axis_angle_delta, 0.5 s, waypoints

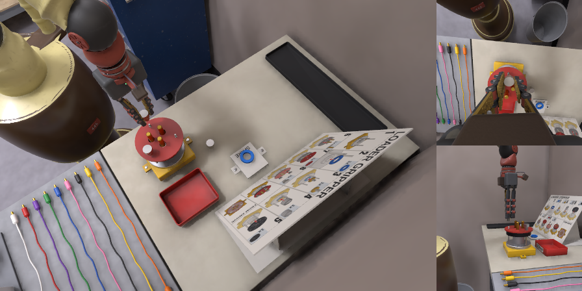R 480 36 188, 1 0 -100, 33 94 0, 22. Base. Camera 851 -189 784, -23 35 -91, 89 45 -5

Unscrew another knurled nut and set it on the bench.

position: 4.4 4.2 -0.6; rotation: 0.01 0.00 -1.00 51.3; gripper: 0.0
